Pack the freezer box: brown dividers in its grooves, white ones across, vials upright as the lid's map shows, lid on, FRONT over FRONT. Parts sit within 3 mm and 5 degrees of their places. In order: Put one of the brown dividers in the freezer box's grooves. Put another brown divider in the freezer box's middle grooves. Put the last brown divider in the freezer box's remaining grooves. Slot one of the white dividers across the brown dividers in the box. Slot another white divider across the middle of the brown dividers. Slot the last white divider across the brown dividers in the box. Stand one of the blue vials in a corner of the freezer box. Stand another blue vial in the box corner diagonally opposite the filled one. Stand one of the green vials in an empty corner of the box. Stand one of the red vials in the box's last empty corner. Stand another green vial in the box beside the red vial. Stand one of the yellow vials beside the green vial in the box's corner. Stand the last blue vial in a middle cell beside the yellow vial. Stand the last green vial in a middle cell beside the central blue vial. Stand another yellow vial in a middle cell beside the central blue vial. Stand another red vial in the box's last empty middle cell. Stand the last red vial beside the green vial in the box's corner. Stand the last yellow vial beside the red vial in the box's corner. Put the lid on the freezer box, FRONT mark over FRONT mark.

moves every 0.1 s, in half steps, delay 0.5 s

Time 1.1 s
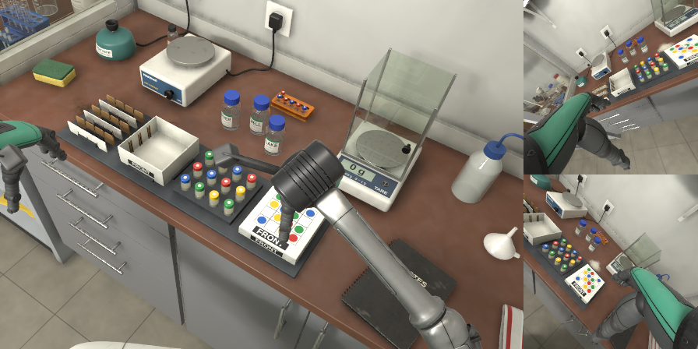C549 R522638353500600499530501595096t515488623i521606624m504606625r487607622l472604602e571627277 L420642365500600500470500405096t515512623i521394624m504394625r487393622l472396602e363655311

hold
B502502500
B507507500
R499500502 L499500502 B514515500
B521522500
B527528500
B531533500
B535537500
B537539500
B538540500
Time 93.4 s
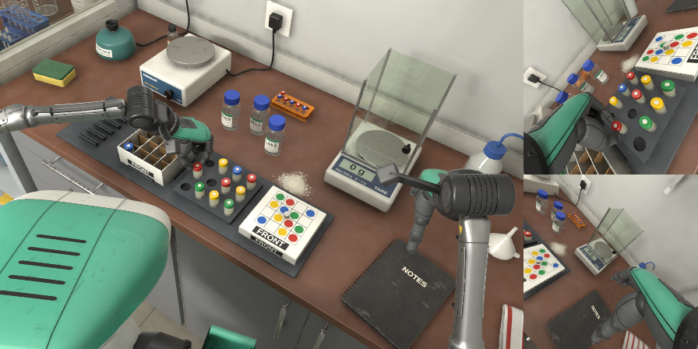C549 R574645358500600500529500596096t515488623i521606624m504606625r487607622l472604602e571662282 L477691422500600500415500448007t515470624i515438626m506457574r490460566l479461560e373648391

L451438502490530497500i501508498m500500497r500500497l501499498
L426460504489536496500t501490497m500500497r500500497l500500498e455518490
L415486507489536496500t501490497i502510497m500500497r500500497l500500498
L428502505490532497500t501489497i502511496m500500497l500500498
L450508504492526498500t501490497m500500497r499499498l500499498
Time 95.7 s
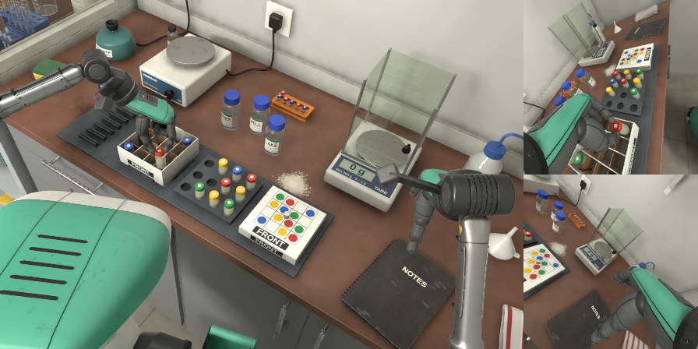C549 R574645358500600500529500596096t515488623i521606624m504606625r487607622l472604602e571662282 L457682423502599486401499484006t515469624i516440625m506455563r490457556l478458551e362657389

hold
L501498498
hold
hold
hold
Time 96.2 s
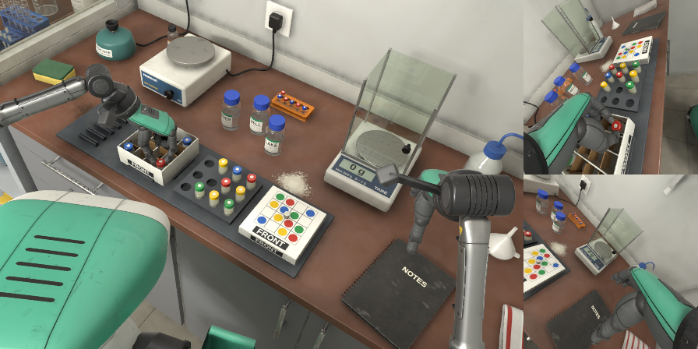C549 R574645358500600500529500596096t515488623i521606624m504606625r487607622l472604602e571662281 L457690423502599486401499484006t515469624i516440625m506455563r490457556l478458551e360659388

L500500500
L500502500
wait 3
L498500499500498500500t501494499i501505499
Lt499500500i500500501
L500502500t500501500i500499500
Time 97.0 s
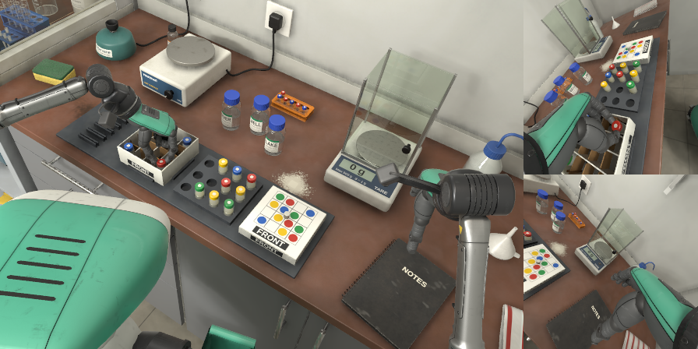C549 R574645358500600500529500596096t515488623i521606624m504606625r487607622l472604602e571662282 L457690423502599486401500484006t515469624i516440625m506455563r490457556l478458551e360659389

L500502500500502500500t500502500i500499499
Lt500502500i500498499
L500498500500498500500t500502500
L499496502500496500500t500501500i499497500m500500502r500501502l500501501
L498494503500496500500m500501505r500502504l501502502
L498486503m500500504r500501504l501502503
L503478499500496500500i500499500m500502505l500501505
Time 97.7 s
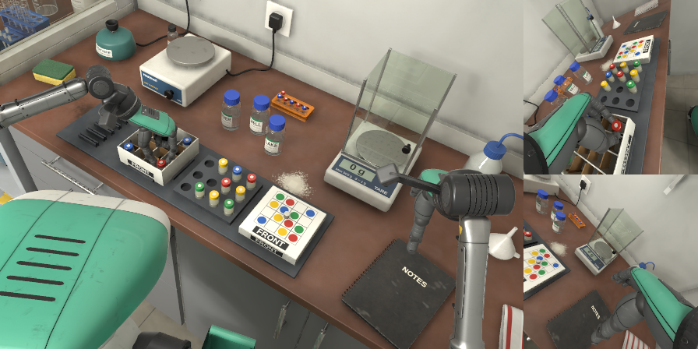C549 R574645358500600500529500596096t515488623i521606624m504606625r487607622l472604602e571662282 L457690423502599486401500484009t515471624i516438625m506455563r490457556l478458551e360659389

L520472486503488502500m500502504r500502504
L540474470508478502500m500502504r500502504l500500503
L562482452511472504500m500500502l501501502
L574494443511468504500m500500502r500500502l501500502e536456502
L578504441511468504500r500500502e546448501
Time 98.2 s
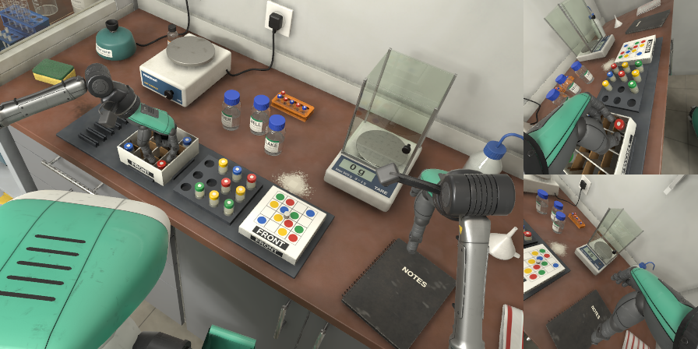C549 R574645358500600500529500596096t515488623i521606624m504606625r487607622l472604602e571662282 L456689423502599486402499482012t515472624i515435625m506456567r490459559l479460553e360659388

R500500500 L571510444511468504500m500499502l500500501e553450500
L551518460511474501500r500499501e541466500
L526528478506482501500e525482500
L508526493503490499500m500499501
L501520498
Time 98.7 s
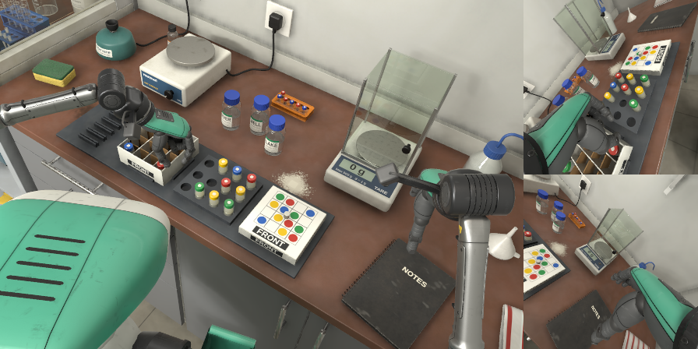C549 R574645358500600500529500596096t515488623i521606624m504606625r487607622l472604602e571662282 L468684415501600493407499463011t515472624i515434625m507458571r490461564l479461558e365652389

hold
L499504502
hold
hold
hold
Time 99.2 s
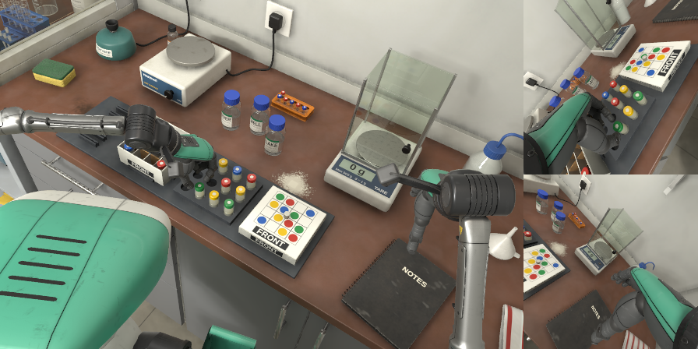C549 R574645358500600500529500596096t515488623i521606624m504606625r487607622l472604602e571662282 L479690407500600500416500446012t515472624i515434625m507457574r490460566l479461559e374644389

L500500500500502500500t500496500i500504500
L501500498500504500500
L501498498500504500500t500496500i500504500
L500498500500504500500t500496500i500504500
L498490499t500498499i500502499
L498478499t500495498i501506498m500500498r500500498l500499498
L498452499t500496499i501504499m500500497r500500497l501500497
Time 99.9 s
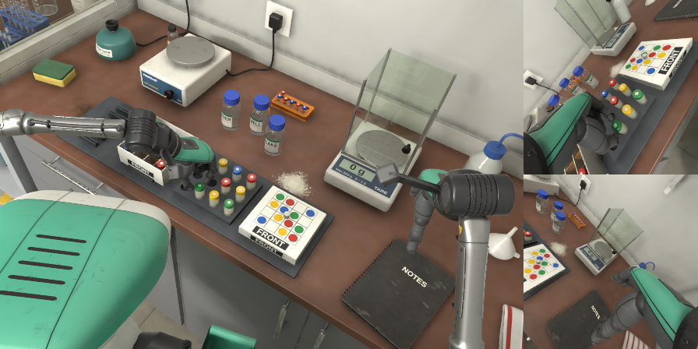C549 R574645358500600500529500596096t515488623i521606624m504606625r487607622l472604602e571662282 L479691407500600500416500446009t515470624i515436625m507457574r490460566l479461559e373645389

L494432506498500499500t500495499i501505499m500500497l501500497
L473430531497502498500m500500497r500500497l500500498
L448444558495506497500m500500497r500500497l500499498e467510493
L431470576493506496500t500494499m500500497l500499498e458518492
L427490580495506497500i500506499m500500497r500499498l500499498
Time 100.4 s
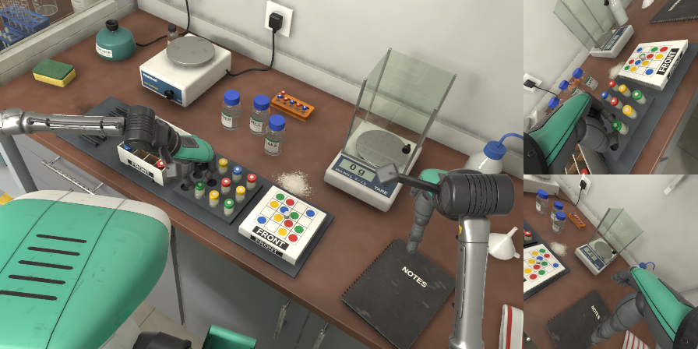C549 R574645358500600500529500596096t515488623i521606624m504606625r487607622l472604602e571662282 L479688407500600500415500448006t515469624i515438625m507456573r490460565l478461558e373644389

L439504567495506497500i501506498m500500497r499499498l500499498
L457508547t501493498i501508498
L478510527498502499500t501492498m500499498r500499498l500499498
L489512512i501508498m500499498r500499498
L496510502t501490497i502509497m500499498r500499498
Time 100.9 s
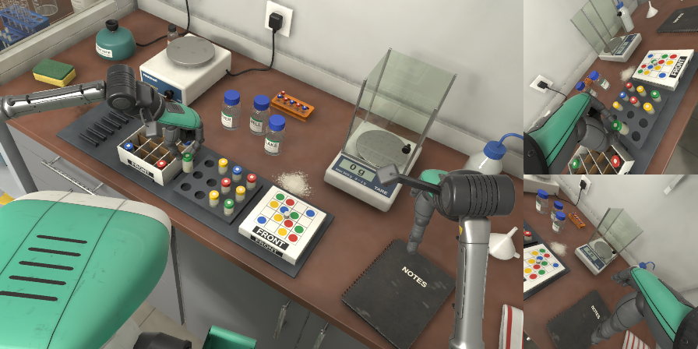C549 R574645358500600500529500596096t515488623i521606624m504606625r487607622l472604602e571662282 L470675417502600497413500450006t515468624i516438625m507456568r491460561l479460555e368645387

Ll500500499
Li501510497r500499499
L500500500m500500499
Lt501490497
Li502511497
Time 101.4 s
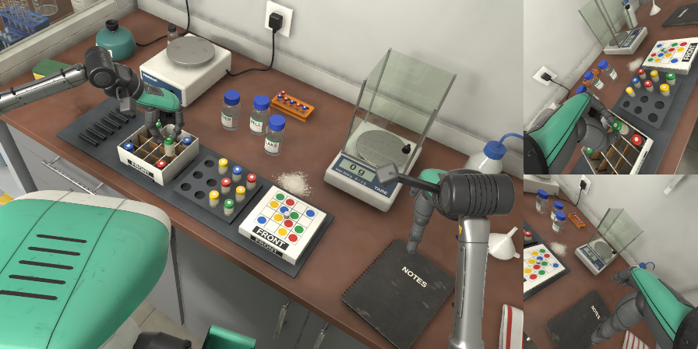C549 R574645358500600500529500596096t515488623i521606624m504606625r487607622l472604602e571662282 L460677428504600494412500453006t515468624i515438625m507455565r490458558l478458552e363651387

hold
hold
L497512501498500496500t501489497
L497526501497500494500
L496540502497500494500
